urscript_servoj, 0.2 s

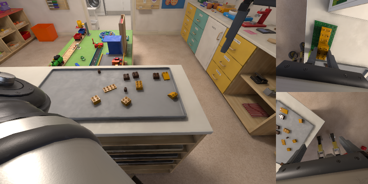R joints 125 10 -95 80 -56 98 -109, 403 8 317, 0 0 -100, 0 -100 0, 110. L joints 48 138 -108 79 -42 57 -130, -75 683 92, 1 0 -100, 77 64 1, 30. Torso joints 355. Base. Head 40 46. Camera 101 52 429, 53 45 -72, 64 -76 0
servoj([2.1809, 0.1752, -1.6527, 1.3948, -0.9828, 1.7020, -1.9073]) # right
rq_move(0) # right
servoj([0.8306, 2.4119, -1.8784, 1.3763, -0.7334, 0.9964, -2.2714]) # left
rq_move(185) # left
set_torso([0.355])
set_base([0.000, 0.000, 0.0000])
set_head([0.7010, 0.8002])

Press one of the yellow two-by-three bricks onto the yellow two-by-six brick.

servoj([0.8348, 2.4021, -1.8878, 1.3710, -0.7367, 0.9895, -2.2705]) # left
rq_move(254) # left
set_head([0.6985, 0.8001])
